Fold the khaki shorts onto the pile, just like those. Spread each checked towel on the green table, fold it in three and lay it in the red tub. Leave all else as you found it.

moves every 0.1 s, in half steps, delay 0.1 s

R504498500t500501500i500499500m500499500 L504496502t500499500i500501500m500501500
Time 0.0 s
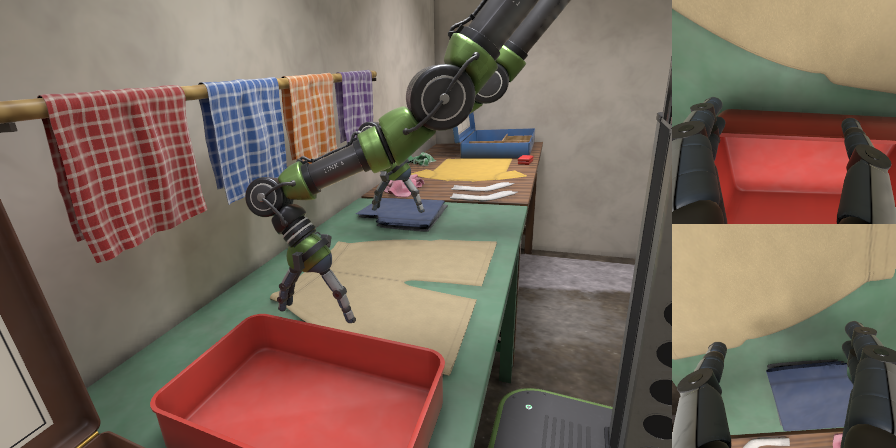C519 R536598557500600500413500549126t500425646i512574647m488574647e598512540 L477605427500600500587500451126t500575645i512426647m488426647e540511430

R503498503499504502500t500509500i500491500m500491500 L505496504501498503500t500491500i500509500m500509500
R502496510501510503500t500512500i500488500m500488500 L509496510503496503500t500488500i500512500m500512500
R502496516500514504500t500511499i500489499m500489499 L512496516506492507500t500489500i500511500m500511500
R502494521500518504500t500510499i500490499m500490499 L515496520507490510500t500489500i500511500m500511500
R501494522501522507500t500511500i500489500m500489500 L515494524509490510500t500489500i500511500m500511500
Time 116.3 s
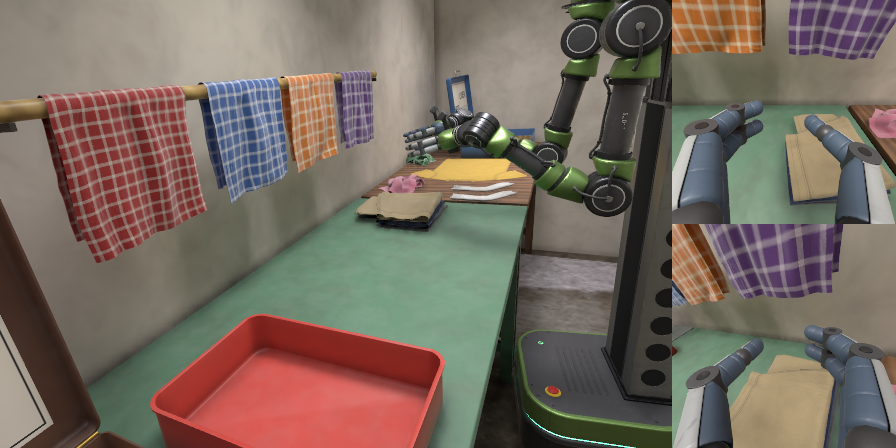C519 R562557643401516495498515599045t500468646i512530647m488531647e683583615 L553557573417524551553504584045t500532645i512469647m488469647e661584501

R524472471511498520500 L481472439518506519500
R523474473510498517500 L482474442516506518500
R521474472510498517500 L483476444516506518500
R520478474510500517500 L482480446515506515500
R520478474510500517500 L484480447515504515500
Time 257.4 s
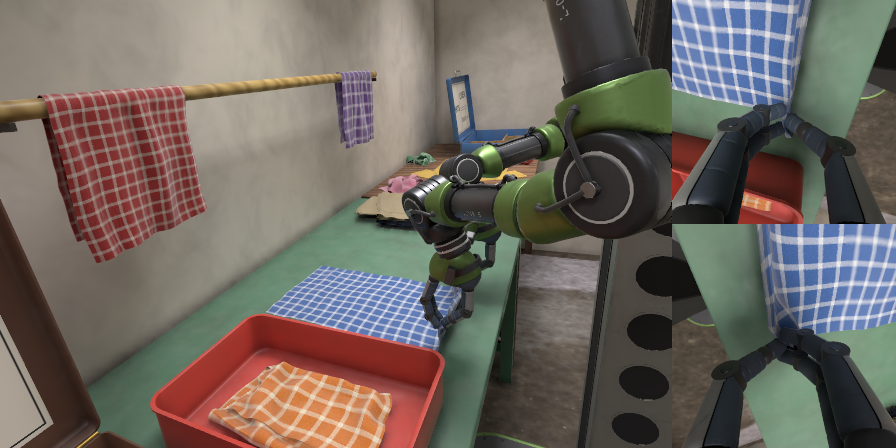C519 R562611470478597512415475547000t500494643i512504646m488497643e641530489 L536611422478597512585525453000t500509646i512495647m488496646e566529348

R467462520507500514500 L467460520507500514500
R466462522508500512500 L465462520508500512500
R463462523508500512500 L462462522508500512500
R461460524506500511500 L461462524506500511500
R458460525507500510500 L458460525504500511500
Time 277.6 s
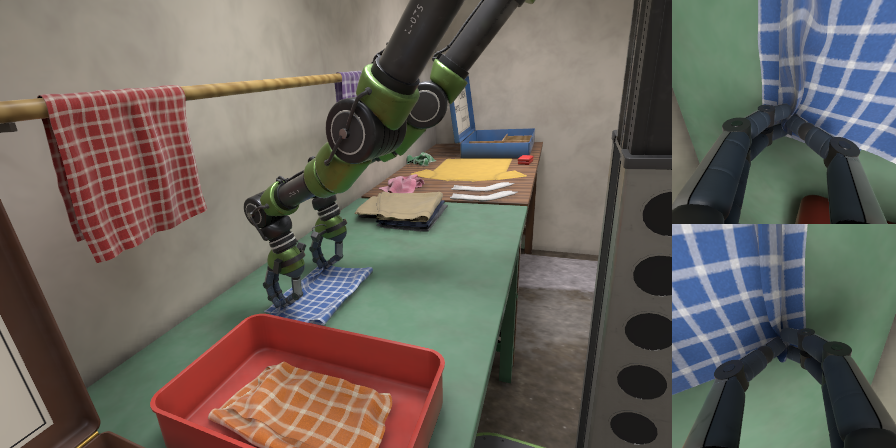C519 R477623519474595514416470545000t500493646i512505646m488507646e548519498 L452622470473595514584530455000t500510645i512499646m488499645e508520421

hold
R500496500t500528482i500481489m500479489 L500498500t500475485i500519489m500516491
R499496502t500510492i500496496m500495495 L498498499t500490494i500502496m500500497
R497496503t500488499i500515501m500513500 L496496500t500510500i500485500m500483501
R497496503t500480500i500520501m500519501 L495496502t500517501i500478501m500476502
R497496503t500478502i500521502m500521502 L495496502t500520502i500474501m500475502
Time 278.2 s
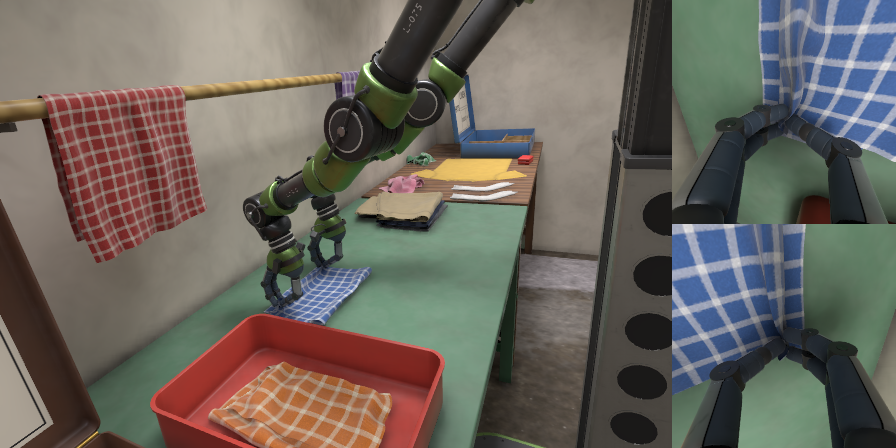C519 R476622520473595514416470545014t500484644i512515646m488516646e547517498 L451622471473595514584530455013t500517644i512488646m488486646e507519422

R497496501t500488501i500511501m500511501 L497496503t500515501i500484501m500487501
R497494503i500504500m500504500 L497496501t500509501i500494500m500496500
R497494501 L497496501
R497494501 L497496501
R497496501 L495494502t500501500
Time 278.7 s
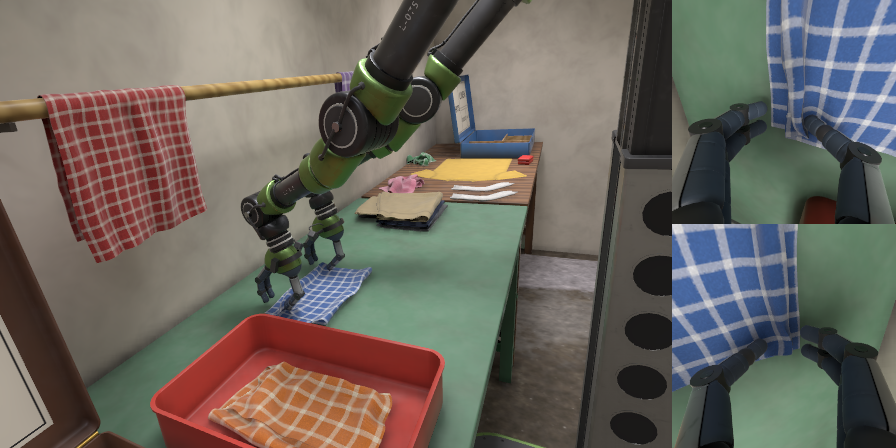C519 R475622520473595514416470545037t500473645i512526647m488526647e544515499 L450622471473595514584530455041t500532646i512474646m488474647e505517423

R497496503 Lt500499500
R497494503 L495496502t500498500
R496494505501500503500 L495496502501500503500t500496500
R494494504502500505500 L491496505502500505500
R492494508505500509500 L489494506503500508500t500497500
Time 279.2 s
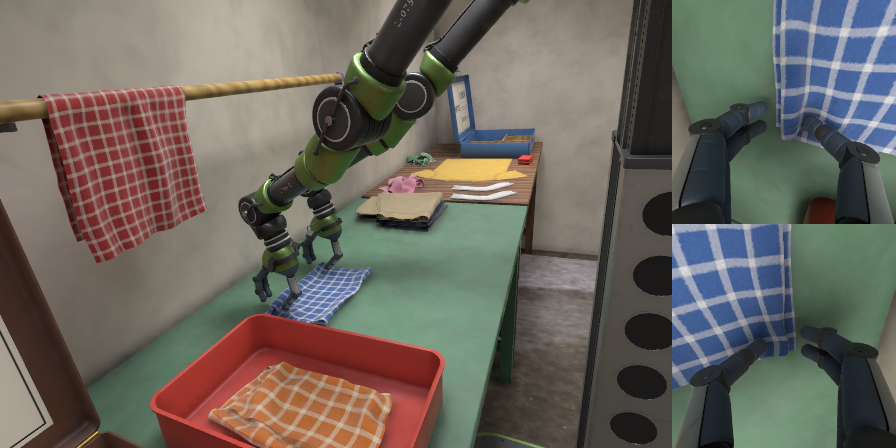C519 R473622521473595515416469545037t500473645i512526647m488526647e542513500 L448622472473595515584531455038t500529646i512474646m488474647e503515425

R490494507505500509500 L488494508505500509500
R490494509507500510500 L486494507507500510500
R488494508506500511500 L485494509507500510500
R483492510506500511500 L483492510506500511500
R480490511506500511500 L479490513506500511500
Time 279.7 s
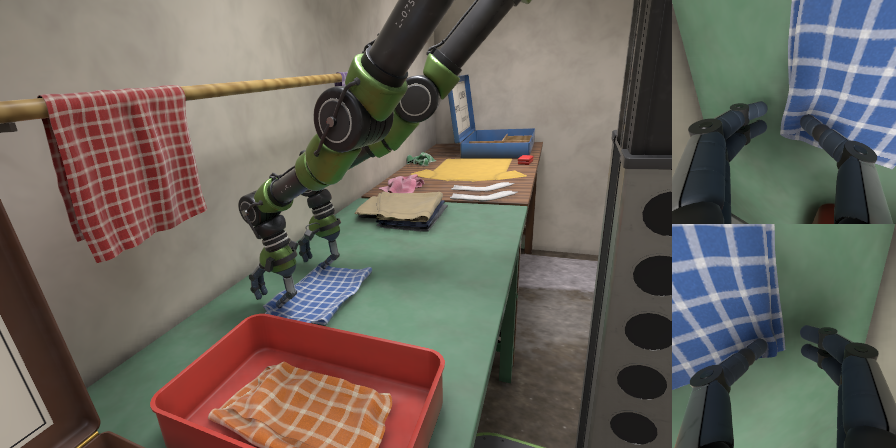C519 R470621523466592518418462543037t500473645i512526647m488526647e545516499 L445621474467593518582538457036t500527646i512474646m488474647e504515424

R479488513508500512500 L479488513507500514500
R482486512507502514500 L480486511507500514500
R488478508504506515500 L489478506510494511500
R500468500500514515500 L499468502512488507500
R510456493495522515500 L511456496515480505500
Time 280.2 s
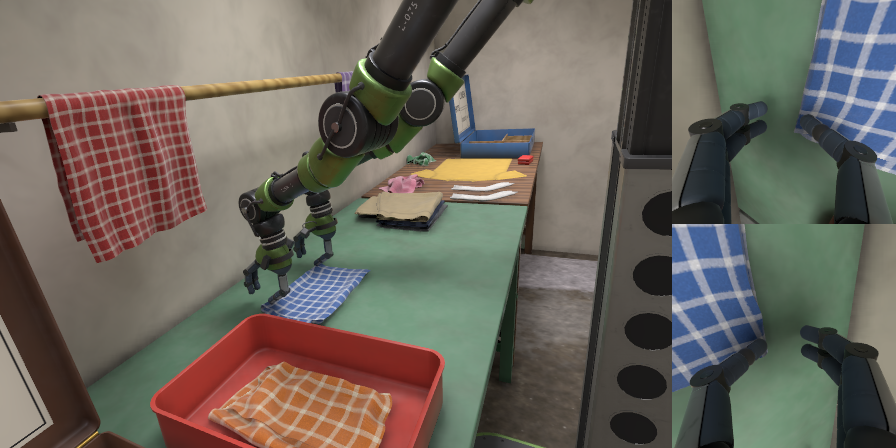C519 R466618525459588522423453544037t500472645i512526647m488526647e549519498 L441618477459589522579546461036t500527646i512474646m488474647e507519421

R520448485491530516500 L521448492517474501500
R526452481486534511500 L527452488517468497500
R529462478483536508500 L530462487516466489500
R531472479481538503500 L531472485513464486500
R532480477479540502500 L533480484512462483500
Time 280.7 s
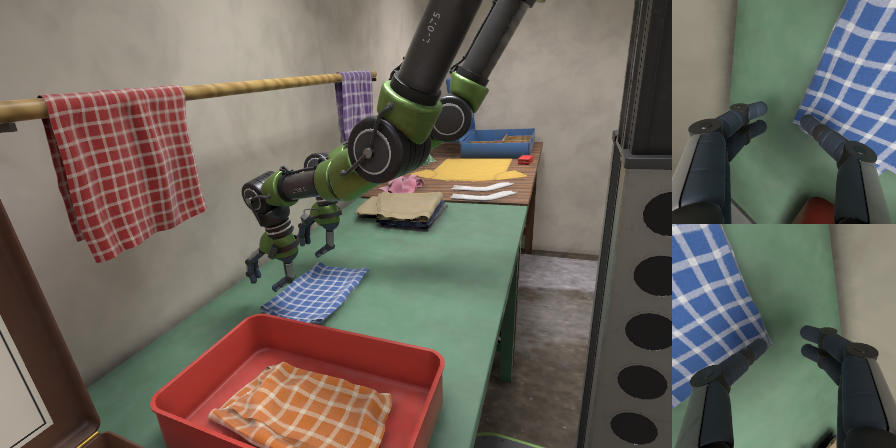C519 R471610522458587524439453564037t500472645i512526647m488526647e562528494 L445610475457588522587547483036t500527646i512474646m488474647e517528412

R535484476478540499500 L537484481511462481500
R537484475478540501500 L539484482513462482500
R542486475478540501500 L542486479513462482500
R542488475478542501500 L542486479513462482500
R542490475478542499500 L543490477511460481500
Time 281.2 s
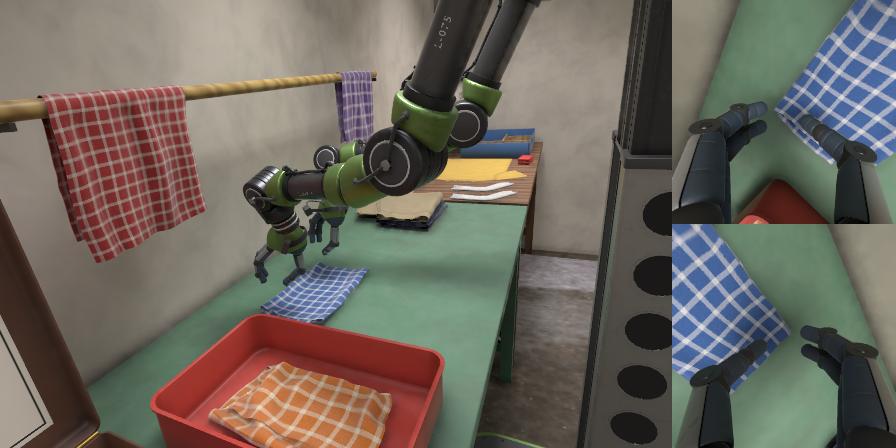C519 R478607517464591522460464584037t500472645i512526647m488526647e571532492 L453607471463591519593536510036t500527646i512474646m488474647e523531406

R542492475478542499500 L542492479511460481500
R539494476478540499500 L539494480510462483500
R537496477478540499500 L539496480510462483500
R535498476481540498500 L537498481507462484500
R534500478485540495500 L534500482503460484500
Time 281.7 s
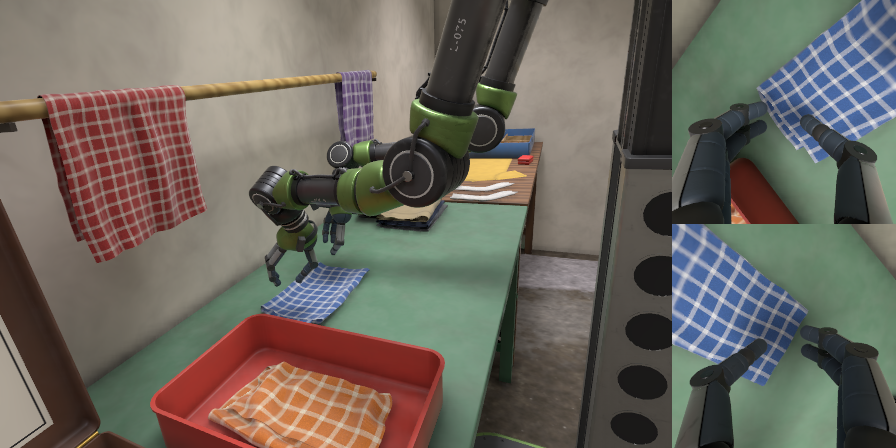C519 R486606513471594517486478596037t500472645i512526647m488526647e579535490 L460606467470594516590522537036t500527646i512474646m488474647e529534400

R533502480486538492500 L533502484500462485500
R531504479486538492500 L532504486500462485500
R530506481486536492500 L531506485500462485500
R529506480488536493500 L530506487500464485500
R528508482488536493500 L528508486500466485500
